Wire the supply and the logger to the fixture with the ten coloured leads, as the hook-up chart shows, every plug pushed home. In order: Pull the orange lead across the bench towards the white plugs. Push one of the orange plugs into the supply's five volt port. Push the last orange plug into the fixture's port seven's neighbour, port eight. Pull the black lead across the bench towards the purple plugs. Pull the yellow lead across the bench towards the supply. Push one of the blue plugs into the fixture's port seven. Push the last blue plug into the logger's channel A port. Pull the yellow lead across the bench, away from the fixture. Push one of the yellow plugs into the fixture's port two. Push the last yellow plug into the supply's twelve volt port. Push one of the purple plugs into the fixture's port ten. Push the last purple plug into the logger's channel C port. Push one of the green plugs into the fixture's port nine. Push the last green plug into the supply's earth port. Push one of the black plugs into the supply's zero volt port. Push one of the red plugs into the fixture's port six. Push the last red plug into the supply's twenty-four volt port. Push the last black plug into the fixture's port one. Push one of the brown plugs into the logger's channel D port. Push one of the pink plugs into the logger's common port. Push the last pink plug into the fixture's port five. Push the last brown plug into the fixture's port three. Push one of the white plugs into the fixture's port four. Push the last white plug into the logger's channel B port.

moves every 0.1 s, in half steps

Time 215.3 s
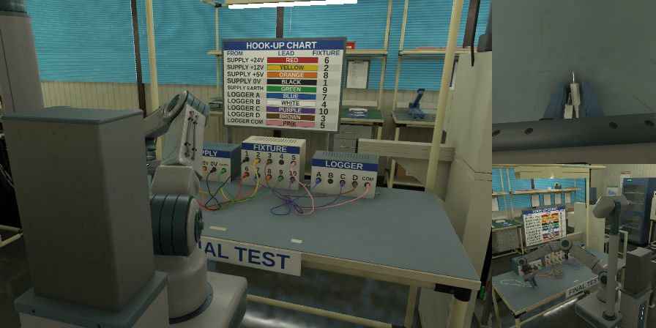C516 R416613538511593464404500471022e460533492

hold
R500500500501500502500
R500500500501500502478
hold
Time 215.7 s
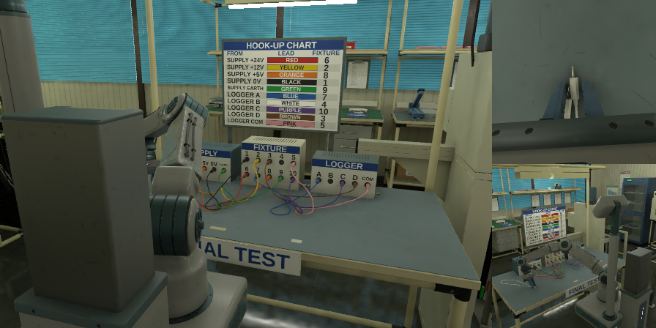C516 R416614539511593464404500471016e459534492

hold
hold
hold
hold
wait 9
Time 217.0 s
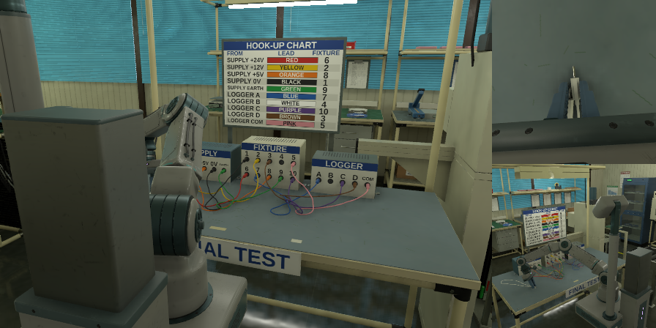C516 R416613539510593464404500471015e459534492

hold
hold
hold
hold
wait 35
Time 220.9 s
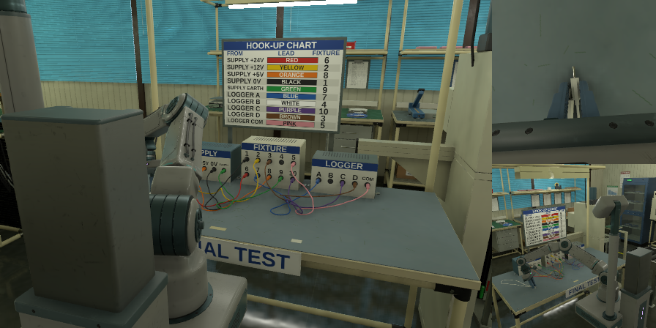C516 R416613539510593464404500471015e459534492

R502500499500500500513
hold
hold
R500498500
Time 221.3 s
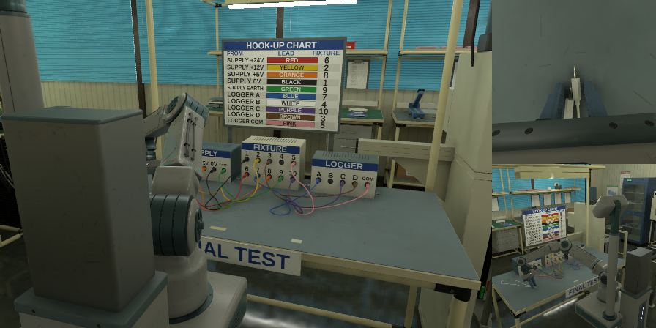C516 R416614539510593464404500471028e459534492

hold
hold
hold
R500482500
R500460500
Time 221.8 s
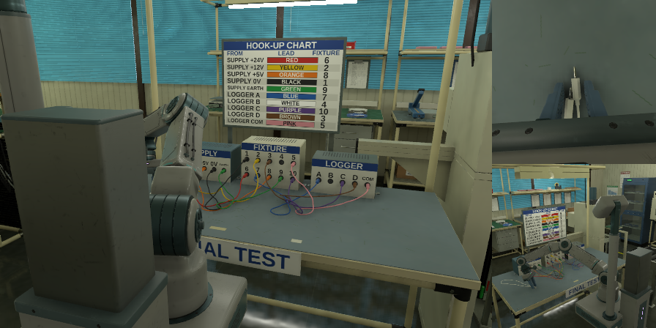C516 R416612539511593464404500471028e459533492

R500434500
R500428500
R500458500499500498500
R499498498
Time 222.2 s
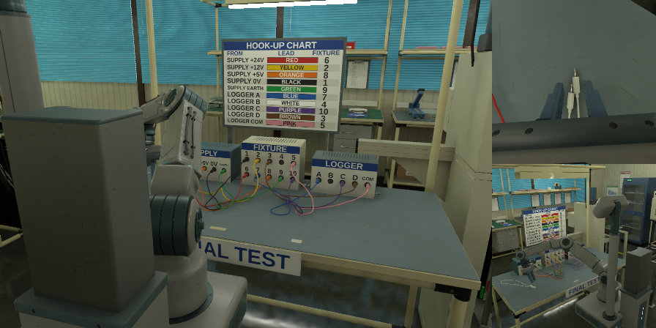C516 R416600539511593465404500471028e459529490

R500514500
hold
hold
hold
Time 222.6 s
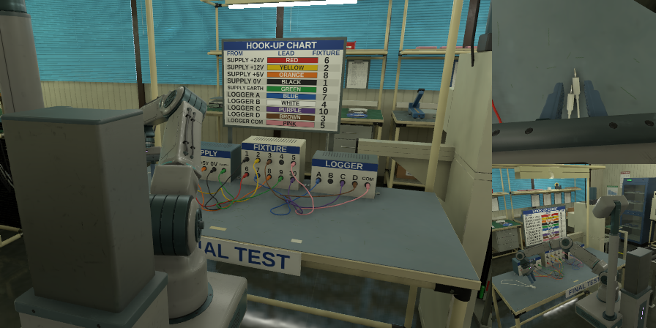C516 R416602539511593464404500471028e458529490

R503516485500500500496
R507530468501500502494
R506542466
R504542479
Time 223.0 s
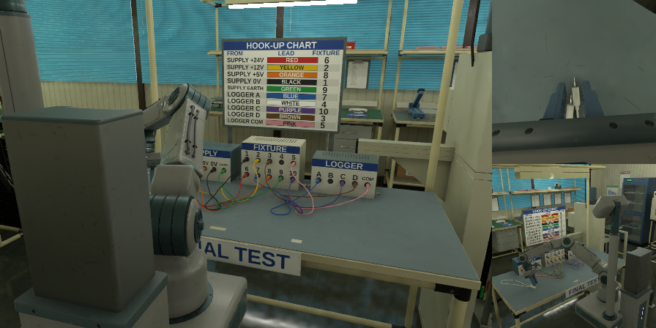C516 R417607535511593465404500471022e462527489

R499540498
R496528514
R493514527
R491506533
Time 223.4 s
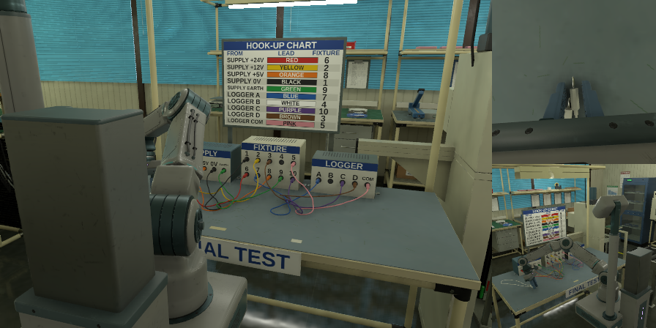C516 R416613536510593464404500471022e461532491

R492500523
hold
hold
R500500500500500500478
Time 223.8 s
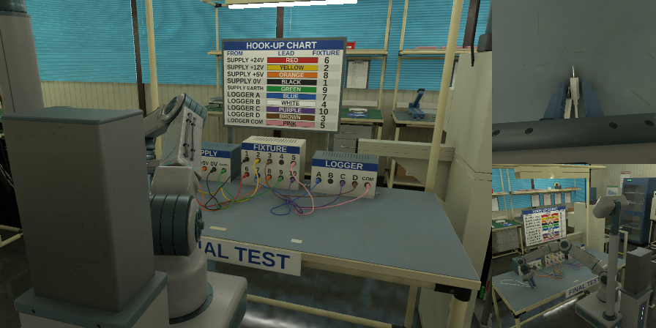C516 R415613539511593464404500471022e458534492

hold
hold
hold
hold
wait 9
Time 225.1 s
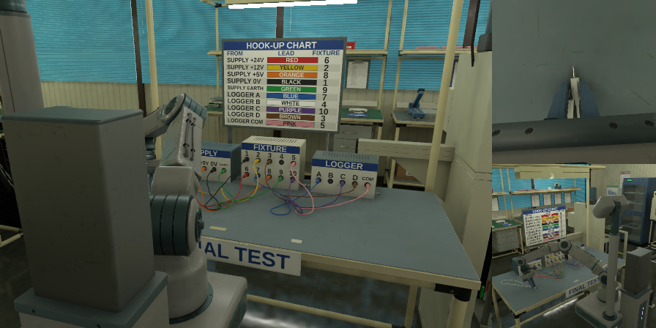C516 R415613539511593464404500471015e458534492

hold
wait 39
R500500500500498500513
hold
hold
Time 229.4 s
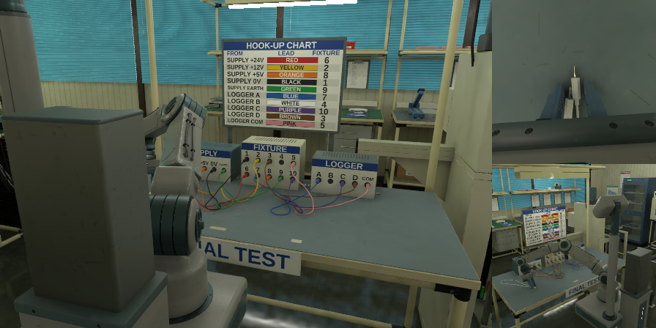C516 R415613539511593464404500470028e458534492

hold
hold
hold
R503500485
R504500472
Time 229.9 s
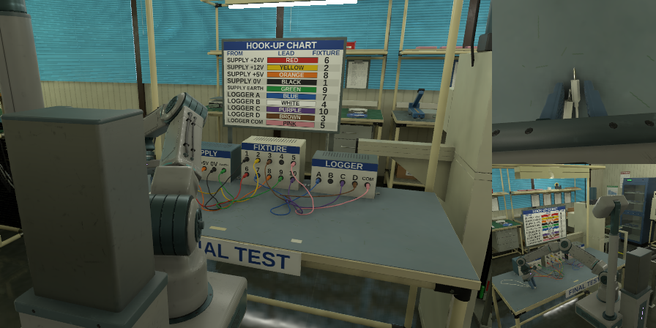C516 R415614538511593464404500470028e459533492

R505498474
hold
hold
hold
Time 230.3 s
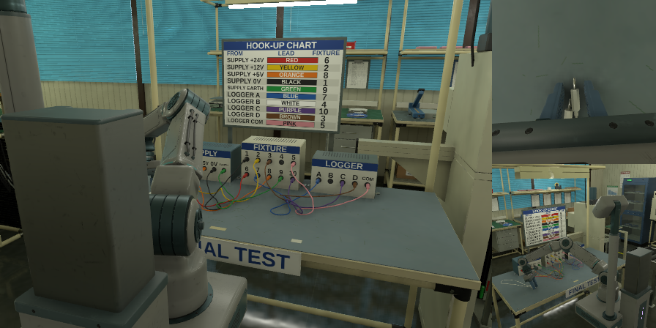C516 R416613535511593464404500470028e461531491

R500500500500500500472
hold
hold
hold
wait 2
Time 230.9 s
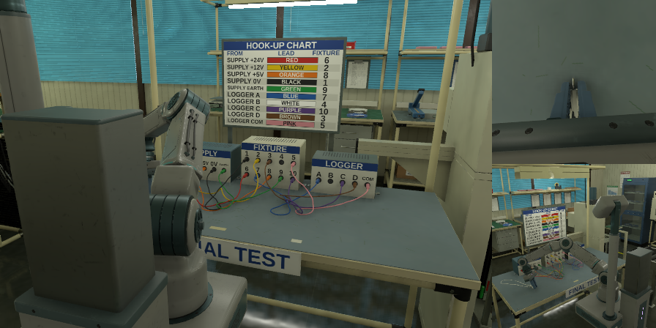C516 R416613535511593464404500470010e461531491

R500498477
R500496456
R503498445
R502500452498502501511
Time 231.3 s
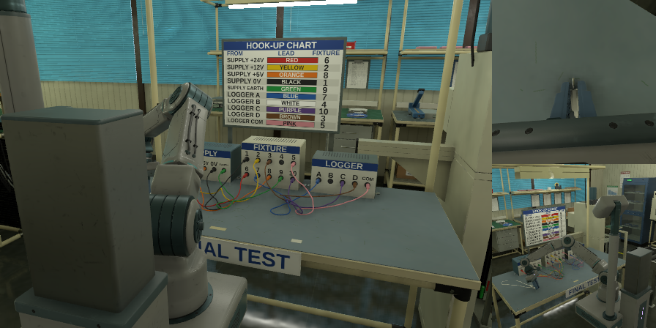C516 R416613528511593465404500470010e463526488

R501502469
hold
hold
R499500503
